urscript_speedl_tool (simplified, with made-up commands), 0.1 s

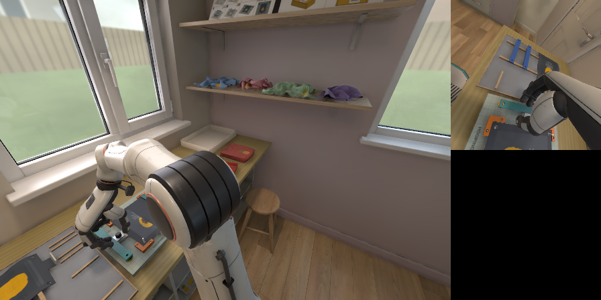R -378 552 381, 15 98 15, -73 21 -65, 36, tips 21 38 177, 34 94 178, 8 95 178, -14 57 94, -31 56 85. Base. Camera 1452, 0 49 87, 100 0 0

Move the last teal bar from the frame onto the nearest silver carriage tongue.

speedl(in_tool([-0.020, -0.053, 0.010, 0.05, 0.14, 0.69]), a=5)
rq_move(188)
set_thumb([0.000, 0.000, 0.000])
set_index([0.000, 0.000, 0.000])
set_middle([0.000, 0.000, 0.000])
set_ring([0.000, 0.000, 0.000])
set_little([0.000, 0.000, 0.000])
set_base([0.000, 0.000, 0.00])
